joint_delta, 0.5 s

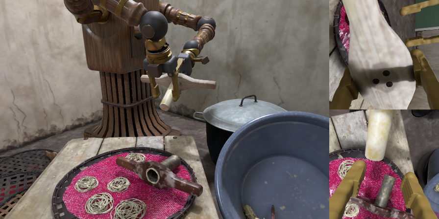R joints 118 52 34 87 -46 -57 -87, 471 -349 233, -7 33 -94, 99 10 -4, 50. L joints 76 6 77 87 67 13 -78, 431 -218 237, 13 -87 -47, 11 -46 88, 68. Torso joints 75. Camera 850 -940 435, -51 79 -34, 84 54 -4

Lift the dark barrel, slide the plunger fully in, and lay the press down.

R382394426356426600556500 L299691696732190611635491
